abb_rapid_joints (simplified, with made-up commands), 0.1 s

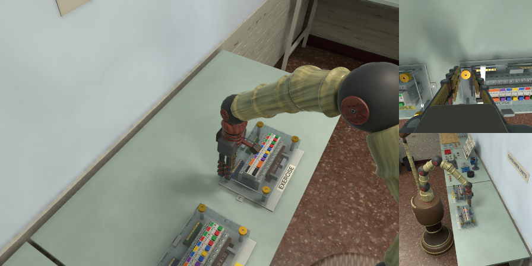R joints 36 10 33 94 0 43 -23, 471 -320 85, 1 -1 -100, -23 -97 0, 33. Torso joints 244. Base. Camera 349 320 975, 22 -63 -74, -94 -33 0
MoveAbsJ [36.1,10.4,32.6,93.6,0.1,42.5,-22.8], v10, fine, tool0;
g_MoveTo 32.9;
Set_torso [243.6];
Set_base [0.0,0.0,0.0];

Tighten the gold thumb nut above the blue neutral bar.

MoveAbsJ [36.1,10.8,32.4,93.2,0.1,43.3,-50.2], v20, fine, tool0;
Set_base [0.0,0.2,0.0];
